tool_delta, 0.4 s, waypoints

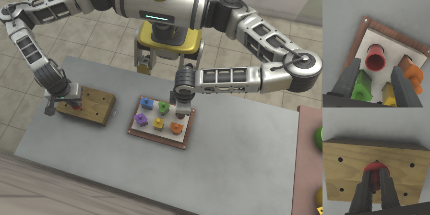R -352 778 332, 0 100 0, -100 0 -3, 12. L 52 778 308, 0 100 0, -7 0 -100, 47. Base. Camera 895, -3 93 37, 100 3 0

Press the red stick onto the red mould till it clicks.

R504448424500500500495 L553518457500500501500 B500500500
